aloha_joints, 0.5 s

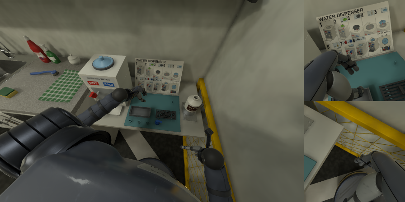R joints -14 14 -27 129 -2 -96 104, 326 -104 121, 6 58 -81, 36 -77 -53, 96, tips 15 -12 123, 21 106 124, 4 106 125, -13 107 122, -28 104 102. L joints -11 41 -4 127 21 -61 65, 466 278 218, 25 -38 -89, -89 -46 -6, 36, tips 15 -21 124, 24 -72 125, 6 -72 125, -10 -40 66, -22 -39 60. Torso joints 781. Base. Head 28 54. Camera 115 34 763, 52 28 -81, 47 -88 0
[-0.198, 0.722, -0.061, 2.219, 0.362, -1.073, 1.138, 0.37, 0.015, -0.021, 0.124, 0.024, -0.072, 0.125, 0.006, -0.072, 0.125, -0.010, -0.040, 0.066, -0.022, -0.039, 0.060, -0.251, 0.242, -0.466, 2.248, -0.033, -1.682, 1.820, 1.00, 0.015, -0.012, 0.123, 0.021, 0.106, 0.124, 0.004, 0.106, 0.125, -0.013, 0.107, 0.122, -0.028, 0.104, 0.102, 0.781, 0.000, 0.000, 0.000, 0.489, 0.944]

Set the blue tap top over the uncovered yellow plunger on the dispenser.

[-0.218, 0.718, -0.307, 2.085, 0.450, -0.796, 0.895, 0.38, 0.015, -0.021, 0.124, 0.024, -0.072, 0.125, 0.006, -0.072, 0.125, -0.010, -0.040, 0.066, -0.021, -0.039, 0.060, -0.251, 0.241, -0.466, 2.248, -0.033, -1.682, 1.820, 1.00, 0.015, -0.012, 0.123, 0.021, 0.106, 0.124, 0.004, 0.106, 0.125, -0.013, 0.107, 0.122, -0.028, 0.104, 0.102, 0.781, 0.000, 0.000, 0.000, 0.487, 0.944]
